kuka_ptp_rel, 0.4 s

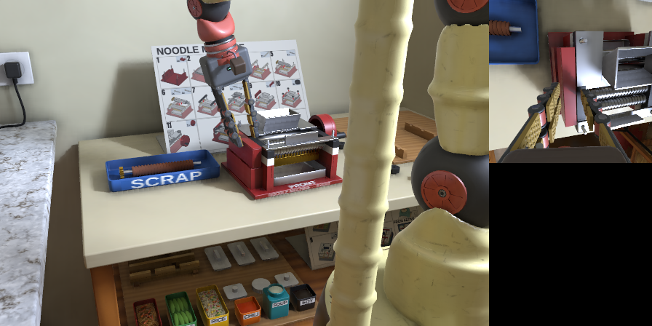R joints -23 4 26 96 -16 61 26, 517 131 122, 1 -26 -97, 8 -96 26, 33. Torso joints 120. Camera -359 430 432, 87 -30 -38, -32 -95 0

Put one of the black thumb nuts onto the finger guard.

PTP_REL {A1 3.34, A2 -5.24, A3 -2.07, A4 2.25, A5 0.44, A6 2.71, A7 -9.49}
GRIP(36.1)
